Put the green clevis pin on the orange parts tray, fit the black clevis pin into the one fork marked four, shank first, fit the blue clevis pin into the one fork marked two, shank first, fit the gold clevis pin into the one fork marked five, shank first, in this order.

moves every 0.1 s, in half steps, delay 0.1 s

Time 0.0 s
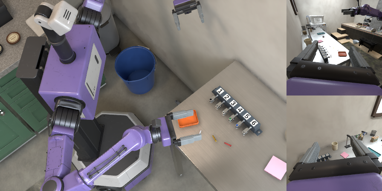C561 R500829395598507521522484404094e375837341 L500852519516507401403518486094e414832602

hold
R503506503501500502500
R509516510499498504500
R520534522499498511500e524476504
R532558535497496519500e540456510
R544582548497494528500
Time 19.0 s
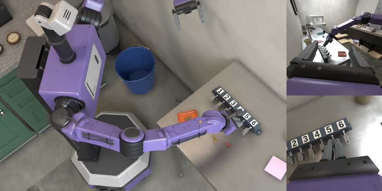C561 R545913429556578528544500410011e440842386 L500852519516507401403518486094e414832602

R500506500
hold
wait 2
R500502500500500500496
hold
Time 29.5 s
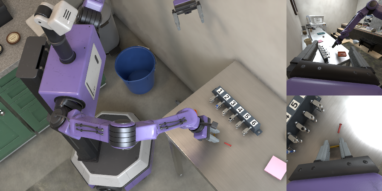C561 R520920417556582491483500401032e436821387 L500852519516507401403518486094e414832602

R499518496500520500500
R498518499
R500514500
R500508500
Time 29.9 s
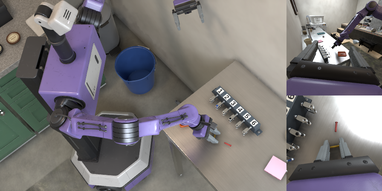C561 R520923417555582483469500405032e438823390 L500852519516507401403518486094e414832602

hold
hold
hold
hold
R500500500500500500508
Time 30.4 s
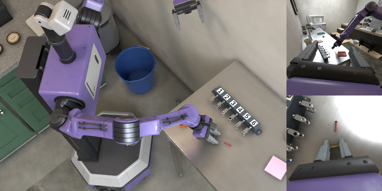C561 R520924417554582482468500405032e438824391 L500852519516507401403518486094e414832602

hold
hold
hold
R500498500500498500505
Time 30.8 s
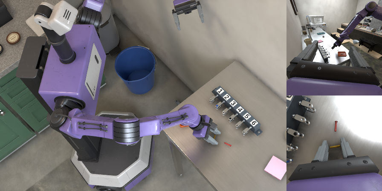C561 R520924417554582482468500405040e438824391 L500852519516507401403518486094e414832602

R500492500500496500500
R498486499501492502500
R498480499500480506500
R498478499500466508500
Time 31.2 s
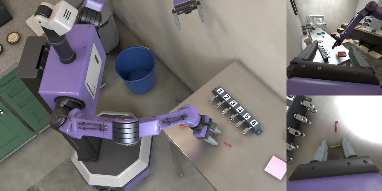C561 R520923417554582484471500404045e438823390 L500852519516507401403518486094e414832602

R498482499501448512500
R496488499504434514500
R496490499505424511500
R495492497506420509486
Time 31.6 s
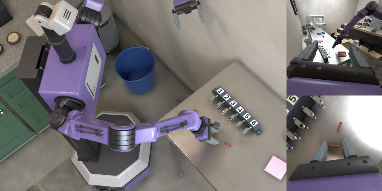C561 R520920417552585496493499400045e435822384 L500852519516507401403518486094e414832602

R495492497507418504500
R495494497508416500500
R495494497509416496500
R495494497513416493500
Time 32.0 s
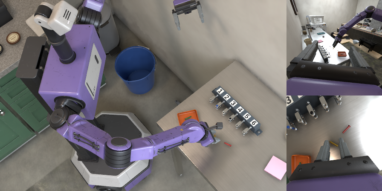C561 R519919417543587523541503409031e430829372 L500852519516507401403518486094e414832602

R495494495513416488500
R493494496516416483500
R493496498518420481500
R493498498517426479500
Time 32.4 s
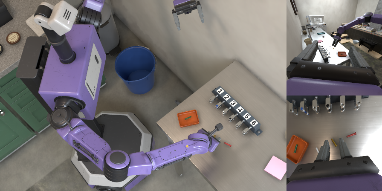C561 R518919417534584543573506432031e427842364 L500852519516507401403518486094e414832602

R496504499516440481500
R496508499512454484500
R498510501510470489500
R498510501
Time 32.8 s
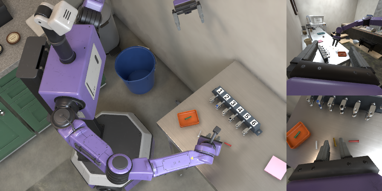C561 R517919416522576561593501464031e427851364 L500852519516507401403518486094e414832602

hold
hold
hold
hold
R500502500500500500488
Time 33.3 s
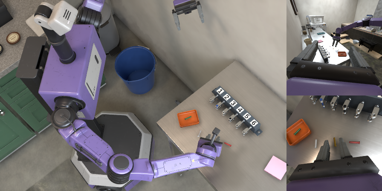C561 R517920416521574564595500469031e427853365 L500852519516507401403518486094e414832602

R500504500
R500508500
R500510500
R500514500
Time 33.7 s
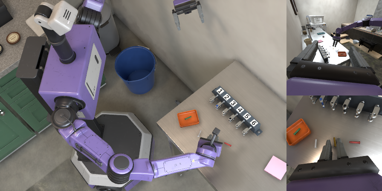C561 R517921416521574564595500469019e427853365 L500852519516507401403518486094e414832602

R500516500
R500514500
R500512500
hold
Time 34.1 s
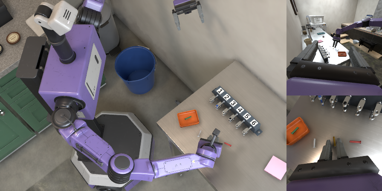C561 R517923416521574564595500469019e428854366 L500852519516507401403518486094e414832602

hold
hold
R500502500498500501490
hold
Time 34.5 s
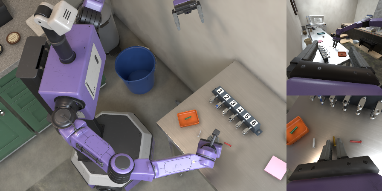C561 R517924416521574564595500469019e428855366 L500852519516507401403518486094e414832602

hold
R500502500500500500497
hold
hold
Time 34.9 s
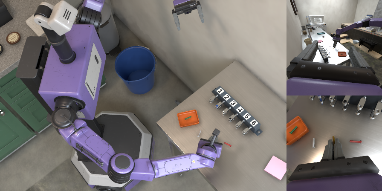C561 R517924416521575563595500469008e428855366 L500852519516507401403518486094e414832602

R500496500
R500488500
R502476501498496494500
R505468503495492489500
R511464503490482478500
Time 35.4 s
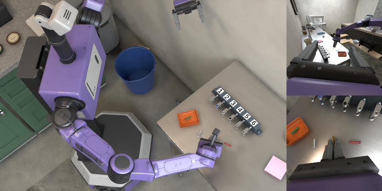C561 R517922416521574563595499469008e428854366 L500852519516507401403518486094e414832602

R518464504485474467500
R524470504478464456500
R530476504474458447500
R531478506469454444500
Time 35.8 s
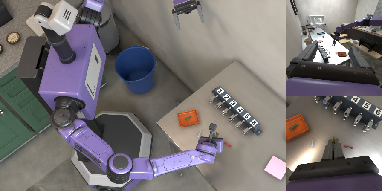C561 R520917417526576560597479484008e427852365 L500852519516507401403518486094e414832602

R532480510466452443500
R532478510464450443500
R532480510462450444500
R532480510461450446500
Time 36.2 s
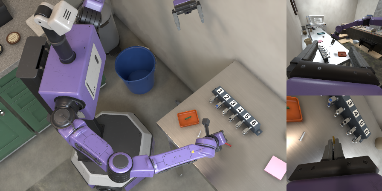C561 R525913418534577554586451516008e428850365 L500852519516507401403518486094e414832602

R532480512459450447500
R530478513457450447500
R530478513458450449500
R528478513456450450500
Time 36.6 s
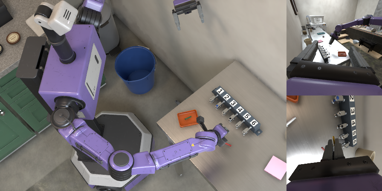C561 R530910420543577548560436549008e429849367 L500852519516507401403518486094e414832602

R527480516454450452500
R527480516450450453500
R527480516448450454500e510474516
R525480516447450456500
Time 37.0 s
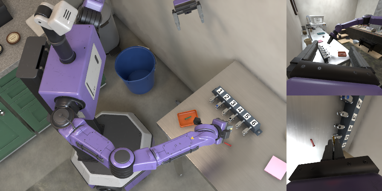C561 R534907422551576541525441577008e431847369 L500852519516507401403518486094e414832602

R523480517448450458500
R523482517446452459500
R523482517444452461500
R521488517447456464500
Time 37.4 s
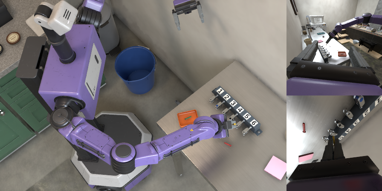C561 R538904425558574534490465593008e432843371 L500852519516507401403518486094e414832602

R518494514453462469500
R513502511463470477500
R510510508473478482500
R505512505
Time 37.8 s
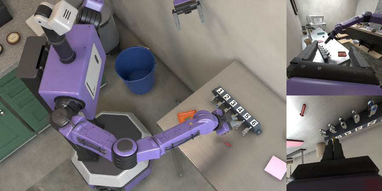C561 R541904427563572528467492594008e434840374 L500852519516507401403518486094e414832602

R502512501
R500508500
R500504500
hold
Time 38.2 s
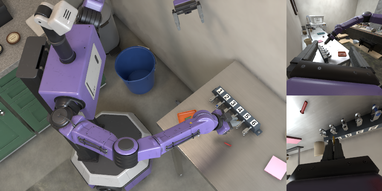C561 R541905428565571527464497593008e435840376 L500852519516507401403518486094e414832602

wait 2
R500508500
R500516500498500501500
R500524500
R500528500
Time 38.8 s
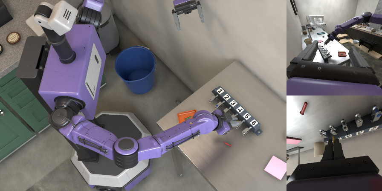C561 R542906428565571527464497593008e435841376 L500852519516507401403518486094e414832602

R500524500
R500518500
hold
hold
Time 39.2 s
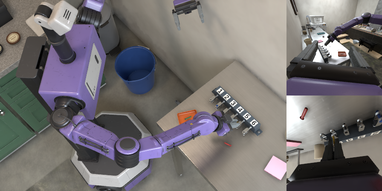C561 R542910428564572527464498593008e436843377 L500852519516507401403518486094e414832602

hold
hold
R500502500
R500506500
R500510500
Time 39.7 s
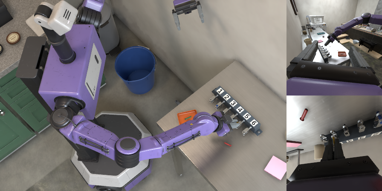C561 R542911428564572527464498593008e436843377 L500852519516507401403518486094e414832602

R499516498
R499520498
R499520498
R500518500
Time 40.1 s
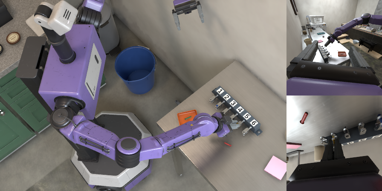C561 R542913428564572527464498593008e436844377 L500852519516507401403518486094e414832602

R500512500
hold
R500508500500500500500
hold
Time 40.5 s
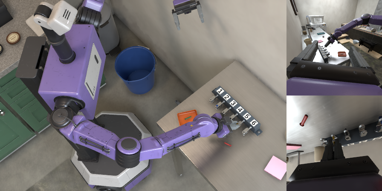C561 R542914428565571527464498593008e436845377 L500851519516507401403518486094e414832602

hold
R500500500
hold
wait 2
R500500500500500500508
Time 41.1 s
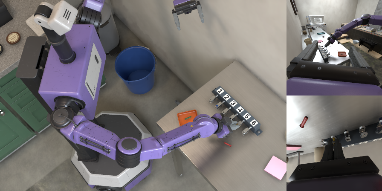C561 R542915428565571527464498593008e436845377 L500852519516507401403518486094e414832602

hold
R499498498
hold
R498498499500500500508
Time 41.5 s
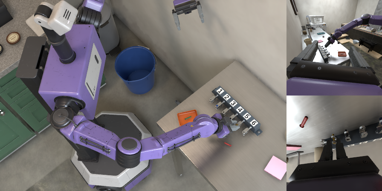C561 R542915428565571527464498593016e436845377 L500852519516507401403518486094e414832602

R493494498
R486486495
R477468490
R467450486500500500513
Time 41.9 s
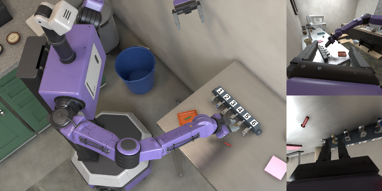C561 R541915427565571527464498593024e436845376 L500852519516507401403518486094e414832602

R456428481
R449410478500500500513
R447400479
R449402480
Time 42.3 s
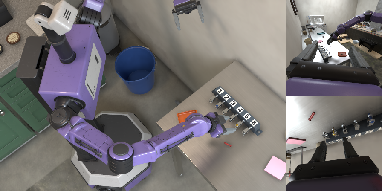C561 R534903424565571527464498593050e431838370 L500852519516507401403518486094e414832602

R461418485
R472440489
R484464494
hold
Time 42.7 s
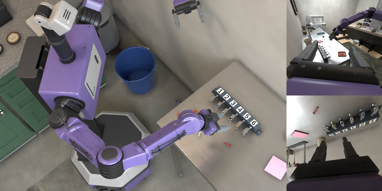C561 R528891422565571527464498593050e424830364 L500852519516507401403518486094e414832602

hold
hold
hold
hold
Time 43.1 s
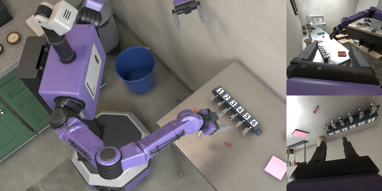C561 R527889422565571527464498593050e423829363 L500852519516507401403518486094e414832602

hold
hold
hold
hold
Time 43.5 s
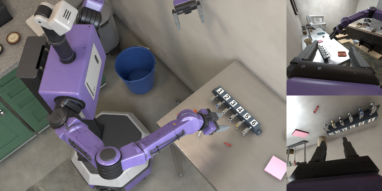C561 R527889421565571527464498593050e423829363 L500852519516507401403518486094e414832602

hold
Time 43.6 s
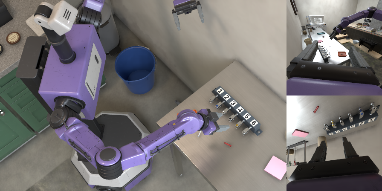C561 R527889421565571527464498593050e423829363 L500852519516507401403518486094e414832602

hold
hold
hold
hold
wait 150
done
